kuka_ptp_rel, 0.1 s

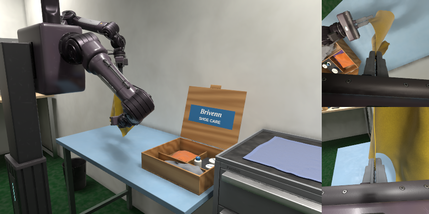R joints 16 49 -64 108 -14 13 -150, 370 33 174, 23 94 -25, 97 -24 0, 2. L joints 132 24 -117 108 -62 36 -43, 437 48 405, -4 -13 -99, 61 78 -12, 2. Torso joints 860. Base. Camera -363 -1035 523, 71 68 -21, 69 -72 0

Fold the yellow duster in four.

R: PTP_REL {A1 -0.11, A2 0.56, A3 0.23, A4 1.16, A5 -0.18, A6 -1.57, A7 1.02}
R: GRIP(0.5)
L: PTP_REL {A1 0.02, A2 0.18, A3 0.08, A4 0.13, A5 -0.16, A6 -0.03, A7 0.49}
L: GRIP(0.0)
